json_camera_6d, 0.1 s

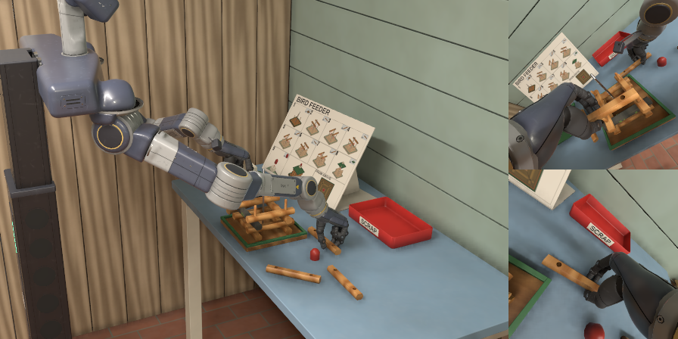R 222 215 2024, -1 91 41, 90 -17 41, 21, tips 15 27 125, 24 63 126, 6 64 125, -10 43 56, -22 42 51. L -44 34 2071, 9 90 42, -92 24 -32, 17, tips 15 -29 124, 24 -60 126, 6 -61 125, -10 -43 56, -22 -42 51. Base. Camera 1021, 1 -92 -40
{"right": {"position": [0.222, 0.215, 2.024], "rotation": [-0.439, -0.370, 0.819, 0.898, -0.166, 0.407], "gripper": 0.021, "thumb": [0.015, 0.027, 0.125], "index": [0.024, 0.063, 0.126], "middle": [0.006, 0.064, 0.125], "ring": [-0.010, 0.043, 0.056], "little": [-0.022, 0.042, 0.051]}, "left": {"position": [-0.044, 0.034, 2.071], "rotation": [0.393, 0.355, -0.848, -0.915, 0.239, -0.324], "gripper": 0.017, "thumb": [0.015, -0.029, 0.124], "index": [0.024, -0.060, 0.126], "middle": [0.006, -0.061, 0.125], "ring": [-0.010, -0.043, 0.056], "little": [-0.022, -0.042, 0.051]}, "base": [0.000, 0.000, 0.000]}

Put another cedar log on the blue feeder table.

{"right": {"position": [0.221, 0.200, 2.018], "rotation": [-0.439, -0.369, 0.819, 0.898, -0.167, 0.407], "gripper": 0.032, "thumb": [0.015, 0.020, 0.125], "index": [0.024, 0.072, 0.126], "middle": [0.006, 0.071, 0.125], "ring": [-0.010, 0.042, 0.058], "little": [-0.021, 0.041, 0.051]}, "left": {"position": [-0.080, 0.019, 2.103], "rotation": [0.345, 0.363, -0.865, -0.935, 0.218, -0.281], "gripper": 0.002, "thumb": [0.017, -0.049, 0.117], "index": [0.022, -0.047, 0.122], "middle": [0.006, -0.052, 0.121], "ring": [-0.010, -0.042, 0.056], "little": [-0.021, -0.042, 0.051]}, "base": [0.000, 0.000, 0.000]}
